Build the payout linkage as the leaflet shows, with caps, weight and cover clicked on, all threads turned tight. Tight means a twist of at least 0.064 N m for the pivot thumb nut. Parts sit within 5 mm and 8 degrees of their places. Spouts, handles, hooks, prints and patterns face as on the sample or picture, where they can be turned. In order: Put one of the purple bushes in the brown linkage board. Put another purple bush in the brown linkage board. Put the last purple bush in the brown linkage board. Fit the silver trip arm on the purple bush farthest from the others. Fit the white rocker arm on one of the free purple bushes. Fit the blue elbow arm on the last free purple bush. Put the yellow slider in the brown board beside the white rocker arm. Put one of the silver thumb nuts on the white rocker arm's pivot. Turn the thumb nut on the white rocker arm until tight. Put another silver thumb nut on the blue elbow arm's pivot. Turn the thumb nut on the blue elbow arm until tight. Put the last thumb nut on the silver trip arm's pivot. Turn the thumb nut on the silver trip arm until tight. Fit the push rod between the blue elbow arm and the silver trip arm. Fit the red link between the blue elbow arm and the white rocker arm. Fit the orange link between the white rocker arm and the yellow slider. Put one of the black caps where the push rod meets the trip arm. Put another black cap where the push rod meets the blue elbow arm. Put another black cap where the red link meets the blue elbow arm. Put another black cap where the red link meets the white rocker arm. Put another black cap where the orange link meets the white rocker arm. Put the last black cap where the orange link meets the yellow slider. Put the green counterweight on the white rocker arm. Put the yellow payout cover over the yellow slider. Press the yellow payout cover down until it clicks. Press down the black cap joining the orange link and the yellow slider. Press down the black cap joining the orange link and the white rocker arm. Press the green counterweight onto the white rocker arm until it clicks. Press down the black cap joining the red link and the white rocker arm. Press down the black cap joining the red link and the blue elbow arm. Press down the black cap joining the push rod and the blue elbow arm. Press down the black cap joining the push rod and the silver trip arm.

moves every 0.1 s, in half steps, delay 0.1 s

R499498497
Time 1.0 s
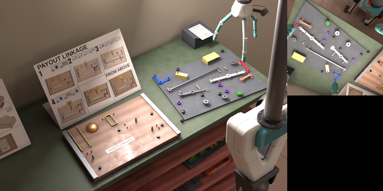C545 R581769598500600500417500444175t500404700i583548700m417548700e663691562

B501504506
B504515520
R496498495 B507531538
B509545554
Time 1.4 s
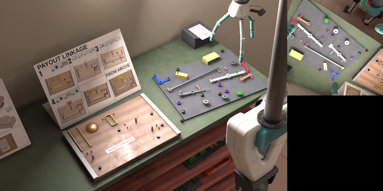C545 R575769597499600500419499441175t500404700i583548700m417548700e659691563

B510552563
B510553564
B510546558
B508534545
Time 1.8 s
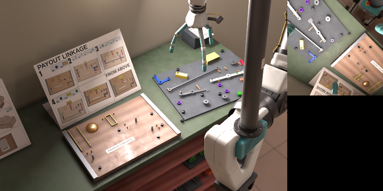C545 R538769585500600500429500430175t500404700i583548700m417548700e624689565

B504518526
hold
hold
hold
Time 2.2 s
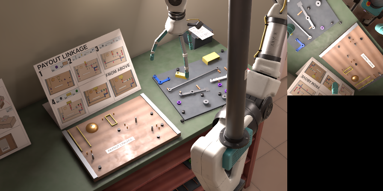C545 R520769576500600500435501424175t500404700i583548700m417548700e610692566

hold
hold
hold
hold
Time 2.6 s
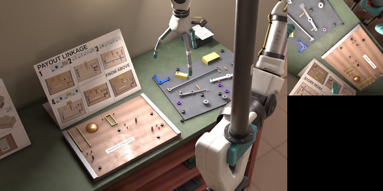C545 R522769579500600500435499424175t500404700i583548700m417548700e610692566

hold
hold
hold
B500500500
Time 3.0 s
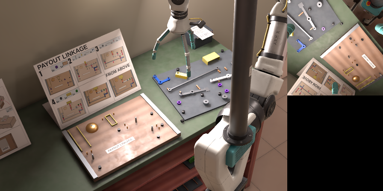C545 R521769577500600500435500424175t500404700i583548700m417548700e609691565

R501490496e501490493
R500478494e501468482
R501462493e499446472
R501446493e499432469
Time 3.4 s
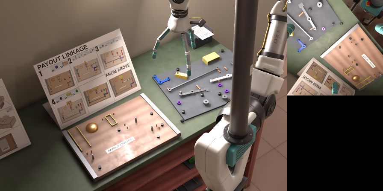C545 R521767577500600500435500424175t500404700i583548700m417548700e609689564

R501436496e498426468
R500432497e498426470
R500436497e498430476
R500440497e498434482
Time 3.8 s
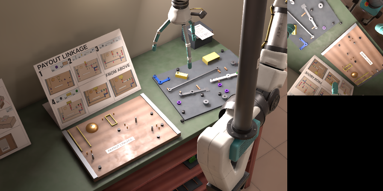C545 R521757577500600500435500424175t500404700i583548700m417548700e608677558

R500444497e498438487
R499446499e498440490
R499446499e500442492
R500446497e500444494
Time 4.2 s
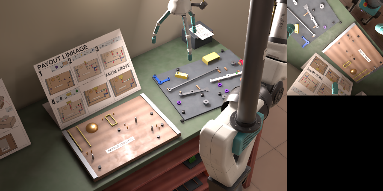C545 R521749577500600500435500424175t500404700i583548700m417548700e607666555

R498446496e501446496
R498448496e501448501
R498448496e502448504
R500444497e503448506
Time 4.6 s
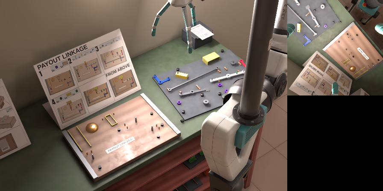C545 R521740577500600500435500424175t500404700i583548700m417548700e606656553

R500442497e504448504
R500442497e504450504
R500450497e503452506
R500462497e502456510
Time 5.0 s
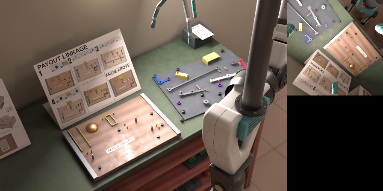C545 R521731577500600500435500424175t500404700i583548700m417548700e606647553

hold
hold
hold
hold
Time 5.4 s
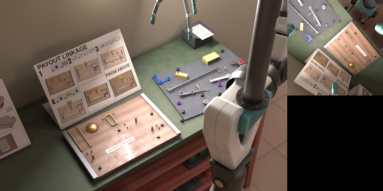C545 R521728577500600500435500424175t500404700i583548700m417548700e606641554

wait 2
R500496497
R506494503501498501500
R514490511503496503500
R527486520504494504500
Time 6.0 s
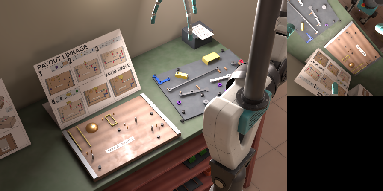C545 R521727578500600500435500424175t500404700i583548700m417548700e606641554

R539482531506492503500e544512497
R549478541507488504500e554514493
R558476546509486505500e562518490
R568476553510484507500e575526491
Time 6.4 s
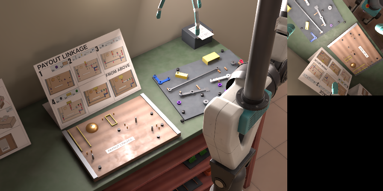C545 R527725584497600503439501420175t500404700i583548700m417548700e613643553

R581478557510480507500e583534493
R591480561511478505500e590542495
R598486562511474505500e595552496
R602494564511472505500e598560496
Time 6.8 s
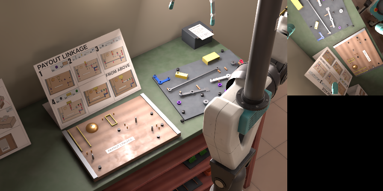C545 R540722594492599508449503414175t500404700i583548700m417548700e625647552

R605504561511468505500e598570496
R605514558511466505500e595580499
R603524554511462503500
R598536551510458501500
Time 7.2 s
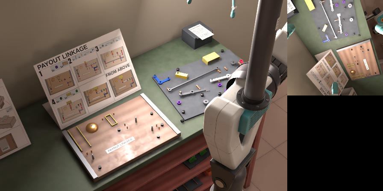C545 R557723605486598512465506407175t500404700i583548700m417548700e641658551

R589546548511454500500
R576556545511450500500e567610519
R563564541510446498500e556614525
R548572537511442497500e542618534
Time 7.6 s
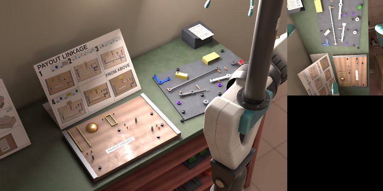C545 R572731614482597514491512401175t500404700i583548700m417548700e655674552

R532576536510440495500e529614539
R515576534511438494500e517612543
R501574531513436493500e503602547
R487570529514432491500e493596548
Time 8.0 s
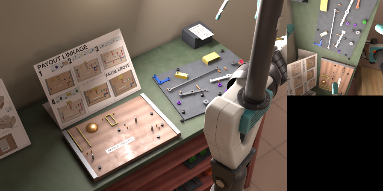C545 R577742620479597512520517404175t500404700i583548700m417548700e661693558

R474564528515432490500e482586551
R463556525517432488500e475580553
R455548524517434488500e468566552
R451538523518434487500e460552551
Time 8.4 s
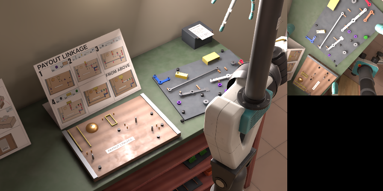C545 R573754625479597512560522423175t500404700i583548700m417548700e658708566

R450530521518438487500e460544548
R448520520519440485500e457534545
R450512518519444485500e459526544
R451506517518448484500
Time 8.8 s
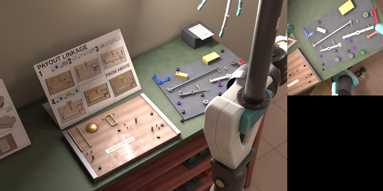C545 R565760630482597515585523452175t500404700i583548700m417548700e652716575

R455500515517454485500
R459496514515458487500
R465494511514464488500
R472492509514470488500
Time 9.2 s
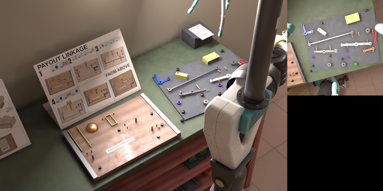C545 R558760633486597519596519478175t500404700i583548700m417548700e644718581

R478492506511476491500
R482492505510482493500
R487494502505488494500
hold
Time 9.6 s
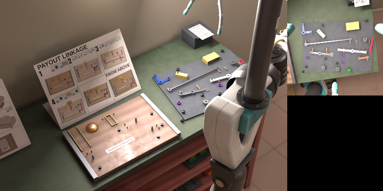C545 R554760635488596523599514493175t500404700i583548700m417548700e640719584

R497496497
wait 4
R500496494
R500494492
hold
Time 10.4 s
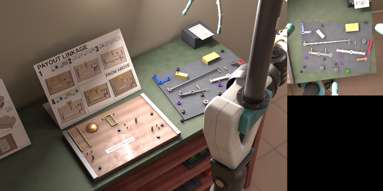C545 R554759636489596524599513495175t500404700i583548700m417548700e639719585

hold
hold
hold
R511514486499500499500t500505500i496498500m504498500
R522534474496500499500t500510500i491495500m509495500
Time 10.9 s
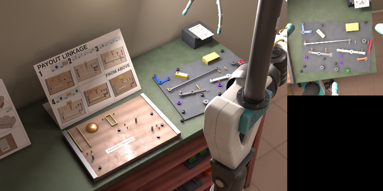C545 R554759635489596524599513494175t500404700i583548700m417548700e639719585

R538562456494500497500t500512500i490494500m510494500
R551584446491500497500t500511500i491495500m509495500
R559610437490502496500t500511500i491495500m509495500
R562626432489502495500t500511500i491495500m509495500
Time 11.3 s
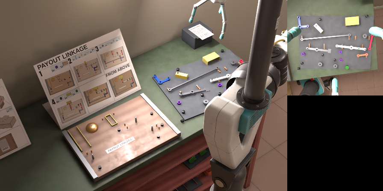C545 R559768630490597521599512494151t500418700i571541700m429541700e645719580

R562640432487502493500t500511500i491495500m509495500
R559646435486502495500t500511500i490494500m509494500e543490455
R552652442486502495500t500511500i490494500m510494500e530494468
R545656449486500495500t500511500i490494500m510494500e515500484
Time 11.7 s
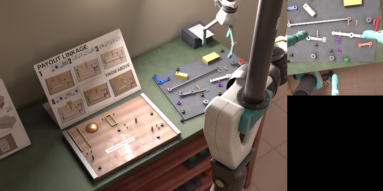C545 R569790619493599515599508492122t500434700i559534700m441534700e655716572

R537656461486500495500t500511500i490494500m510495500
R529652467486500495500t500511500i490494500m510495500
R521636478489502495500t500512500i490494500m510494500
R514618485491502495500t500512500i490494500m510494500
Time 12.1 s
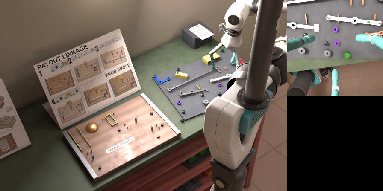C545 R576816612497600506600504491092t500449700i546526700m454527700e655717571

R505590491493502496500t500512500i490494500m510494500
R503566494494500497500t500512500i489494500m511494500
R500538497496500499500t500513500i489494500m511494500
Rt500513500i489494500m511494500
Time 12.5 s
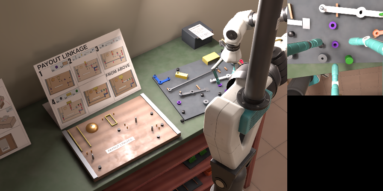C545 R578834610499600501600501490060t500465700i532518700m467519700e651720576

Rt500506500i489494500m511493500
Rt500505500i495497500m505497500
Rt500502500
Rt500508498i493496498m507496498
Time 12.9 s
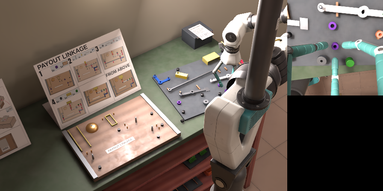C545 R578836610500600500600500490032t500477700i519511700m480511700e649721577

R500498497t500501500i498499500m502499500
R498504496
R498508496
R498512496t500499500
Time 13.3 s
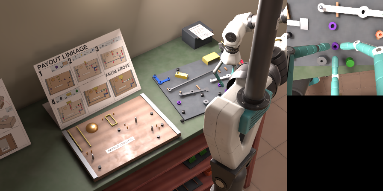C545 R578836610499600500600501490025t500481699i516509699m483510699e649721577

R498512496
R498512496
R500512497
R500512497
